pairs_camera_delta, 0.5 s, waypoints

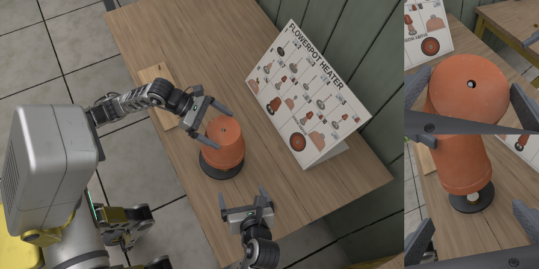R 108 164 898, -12 -47 87, 99 -16 5, 104. L 59 -15 953, 83 49 27, -37 84 -40, 103. Base. Camera 1079, -3 -44 -90

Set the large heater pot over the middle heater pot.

R: position x=+0 y=+0 z=+0 | L: position x=+0 y=+7 z=+18 rotation rx=+0.0 ry=-0.2 rz=-0.2 grip=-12 | base forward=+0 left=+0 turn_left=+0.0
